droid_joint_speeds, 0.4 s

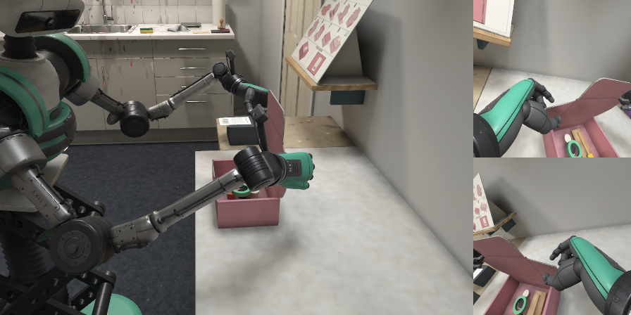R joints 46 29 -10 84 75 -65 29, 641 -167 998, 1 86 -51, 100 -1 0, 19, tips 15 23 124, 15 71 125, 7 44 74, -10 40 66, -21 39 60. L joints 45 20 -2 84 67 -72 28, 640 157 1000, 0 -86 -51, -100 0 1, 19, tips 15 -22 124, 15 -71 125, 6 -43 74, -10 -40 66, -22 -39 60. Torso joints 226. Base. Camera 431 -976 1415, 10 89 -43, 99 -11 1

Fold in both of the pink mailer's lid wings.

[0.00, 0.00, 0.00, 0.00, 0.00, 0.00, 0.00, 0.91, 0.000, 0.012, 0.000, 0.000, -0.014, 0.000, 0.000, 0.000, 0.000, 0.000, 0.000, 0.000, 0.000, 0.000, 0.000, 0.00, 0.00, 0.00, 0.00, 0.00, 0.00, 0.00, 0.88, 0.000, -0.007, 0.000, 0.000, 0.011, 0.000, 0.000, 0.000, 0.000, 0.000, 0.000, 0.000, 0.000, 0.000, 0.000, 0.000, 0.000, 0.000, 0.000]
